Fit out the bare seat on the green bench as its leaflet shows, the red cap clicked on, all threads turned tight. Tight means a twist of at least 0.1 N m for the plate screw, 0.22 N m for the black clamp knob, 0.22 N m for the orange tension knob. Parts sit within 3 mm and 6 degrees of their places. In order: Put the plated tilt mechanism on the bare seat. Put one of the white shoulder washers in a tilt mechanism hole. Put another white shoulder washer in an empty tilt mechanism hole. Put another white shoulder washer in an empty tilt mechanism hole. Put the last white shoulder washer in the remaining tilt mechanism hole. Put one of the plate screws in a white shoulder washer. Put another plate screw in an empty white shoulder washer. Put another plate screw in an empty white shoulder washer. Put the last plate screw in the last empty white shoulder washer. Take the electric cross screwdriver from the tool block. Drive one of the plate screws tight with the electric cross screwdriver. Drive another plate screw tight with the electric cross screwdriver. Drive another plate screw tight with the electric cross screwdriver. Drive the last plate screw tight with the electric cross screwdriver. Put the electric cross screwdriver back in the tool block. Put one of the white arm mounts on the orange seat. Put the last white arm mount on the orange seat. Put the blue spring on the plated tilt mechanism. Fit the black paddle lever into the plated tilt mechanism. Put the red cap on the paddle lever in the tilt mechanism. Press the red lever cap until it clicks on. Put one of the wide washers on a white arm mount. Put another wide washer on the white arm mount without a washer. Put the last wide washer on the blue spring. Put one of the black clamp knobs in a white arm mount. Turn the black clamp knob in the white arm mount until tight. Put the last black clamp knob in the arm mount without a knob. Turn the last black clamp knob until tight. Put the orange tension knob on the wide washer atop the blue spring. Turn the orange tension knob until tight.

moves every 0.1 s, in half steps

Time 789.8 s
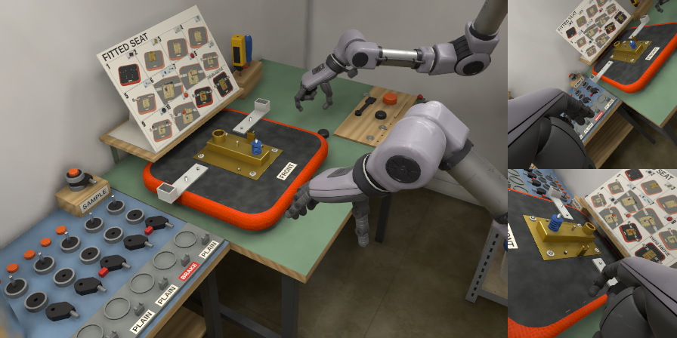C538 R541689570497600500400497501037t515510617i524582617m505544574r489540566l473538559e647644559 L529641394494600494571500430096t515512623i526395624m505394625r484394622l460398603e617632364

R575524572500536500500t500510492i499491492
R573524573500536500500t500510497i499490497
R575524572500536500500t500510499i499495499
R576526574500536500500t500505500i500495500
R575526572500536500500i500496500
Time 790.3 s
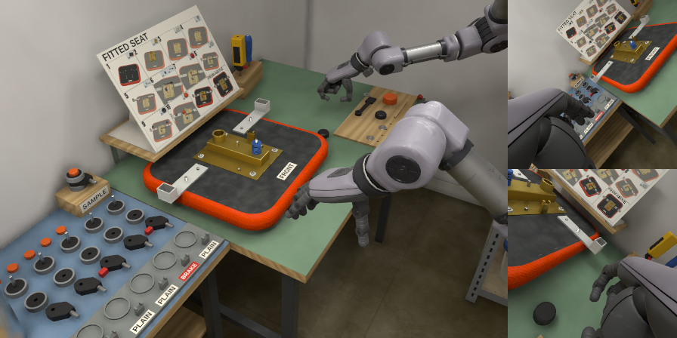C538 R562696590497600501406497534017t515525609i523570609m505544574r489540566l473538559e666633572 L529641394494600494571500430096t515512623i526395624m505394625r484394622l460398603e617632364

R573526573500536500500
R573526573500536500500
R576528574500538500500t500502499i500499500
R575530572500538500500t500500499i500498499
R571530569500534500500t500498500i500499500
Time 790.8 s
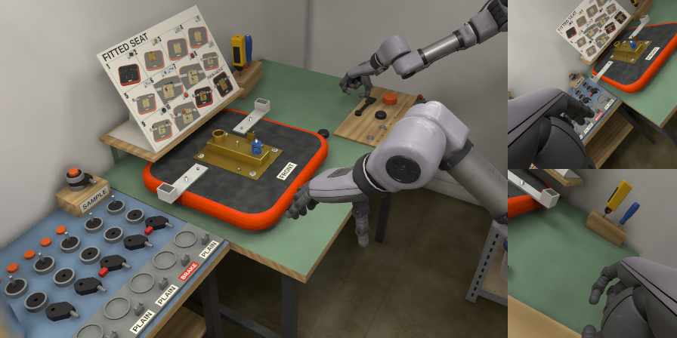C538 R582703609497600501423497563014t516526608i523566609m505544574r489540566l473538559e676622581 L529641394494600494571500430096t515512623i526395624m505394625r484394622l460398603e617632364

R561526558500530502500t500501500
R549524546502524502500t500503499i500498499m500500499
R534522531502516500500t500501500i500501500m500499500
R517516517500510500500t500501500m500500501
R508508509m500500501
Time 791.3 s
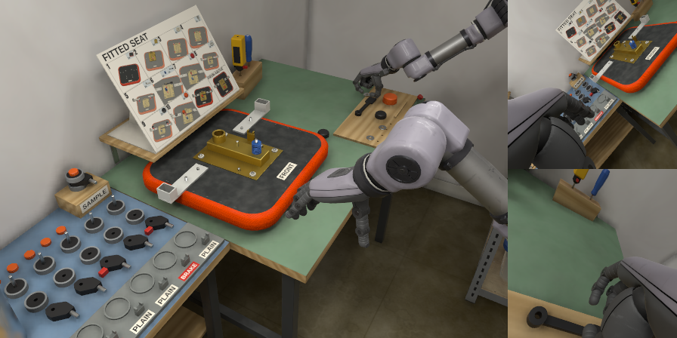C538 R594709620497600502436497577013t515527608i523566609m505543574r489540566l473538559e678619582 L529641393494600494571500430096t515512623i526395624m505394625r484394622l460398603e617632365

R505504505
hold
hold
hold
hold
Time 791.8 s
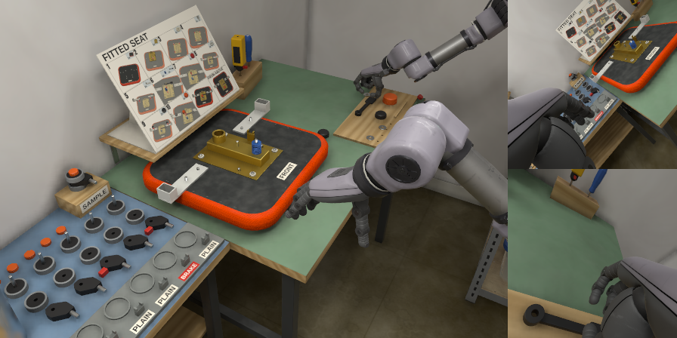C538 R594710621497600502437497577013t516527608i523566609m505543575r489540566l473538559e678619582 L529641394494600494571500430096t515512623i526395624m505394625r484394622l460398603e617632365

hold
R498520500
R496540501500502500500
R498550498
R498548500
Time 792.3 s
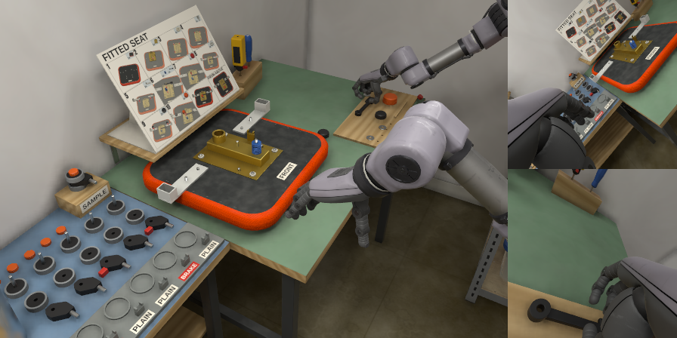C538 R594717621497600502437497578013t516527608i523566609m505543575r489540566l473538559e676626576 L529641393494600494571500430096t515512623i526395624m505394625r484394622l460398603e617632365

R500538502
R500524500
R500512500
hold
hold
R500502500
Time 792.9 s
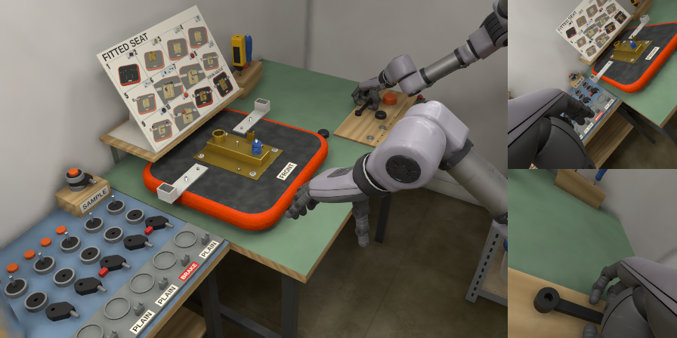C538 R594723621497600502437497578013t515527608i523566609m505543575r489540566l473538559e672630572 L529641394494600494571500430096t515512623i526395624m505394625r484394622l460398603e617632365

Rt500499501
hold
Rt500501501i500499500
Rt500505500i500496500
Ri500495500
Ri500495500
Ri500495500
Rt500501501i500495500
